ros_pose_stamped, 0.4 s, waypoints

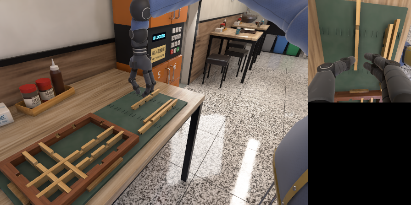R 712 -328 94, -7 3 -100, -98 16 8, 23, tips 0 -24 177, 15 22 178, -15 22 178. Base. Camera 344 367 489, 34 -79 -50, -91 -42 4
pose: {position: {x: 0.7115, y: -0.3282, z: 0.0942}, orientation: {x: 0.648, y: -0.761, z: -0.034, w: 0.020}}
gripper: {position: 0.0230}
thumb: {thumb_x: 0.0000, thumb_y: -0.0236, thumb_z: 0.1767}
index: {index_x: 0.0152, index_y: 0.0218, index_z: 0.1783}
middle: {middle_x: -0.0152, middle_y: 0.0220, middle_z: 0.1779}
base: {forward: 0.0000, left: 0.0000, turn_left: 0.000}

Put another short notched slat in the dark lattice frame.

pose: {position: {x: 0.7073, y: -0.3969, z: 0.0842}, orientation: {x: 0.651, y: -0.758, z: -0.032, w: 0.023}}
gripper: {position: 0.0232}
thumb: {thumb_x: 0.0000, thumb_y: -0.0236, thumb_z: 0.1768}
index: {index_x: 0.0152, index_y: 0.0226, index_z: 0.1783}
middle: {middle_x: -0.0152, middle_y: 0.0221, middle_z: 0.1778}
base: {forward: 0.0000, left: 0.0000, turn_left: 0.001}
